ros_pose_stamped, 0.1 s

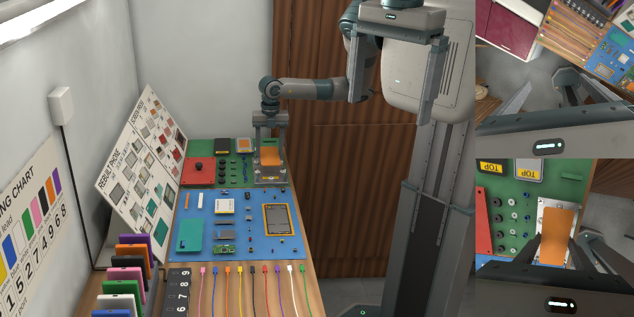R 131 -556 77, 0 0 -100, -80 60 0, 71. L 500 153 562, 0 0 -100, 0 -100 0, 128. Base. Camera 1152 577 843, -54 -70 -46, -79 62 -2
right_pose: {position: {x: 0.1314, y: -0.5557, z: 0.0770}, orientation: {x: 0.446, y: -0.895, z: 0.000, w: 0.001}}
right_gripper: {position: 0.0710}
left_pose: {position: {x: 0.5001, y: 0.1527, z: 0.5618}, orientation: {x: -1.000, y: 0.000, z: 0.001, w: 0.000}}
left_gripper: {position: 0.1280}
base: {forward: 0.0000, left: 0.0000, turn_left: 0.000}

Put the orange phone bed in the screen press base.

right_pose: {position: {x: 0.1341, y: -0.5521, z: 0.0502}, orientation: {x: 0.446, y: -0.895, z: 0.002, w: -0.001}}
right_gripper: {position: 0.0613}
left_pose: {position: {x: 0.4996, y: 0.1525, z: 0.5621}, orientation: {x: -1.000, y: -0.001, z: 0.001, w: 0.000}}
base: {forward: 0.0000, left: -0.0001, turn_left: 0.000}
